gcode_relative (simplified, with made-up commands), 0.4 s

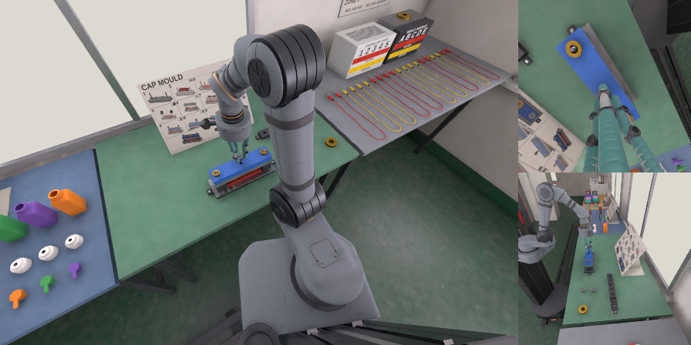R 478 168 144, 5 -2 -100, -87 -50 -4, 23. Base. Head -8 57. Camera 10 159 743, 54 -7 -84, -13 -99 0

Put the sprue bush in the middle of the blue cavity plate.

G91 G1 X-0.4 Y0.0 Z-10.3 A-0.1 B-0.1 C0.0 S15.2
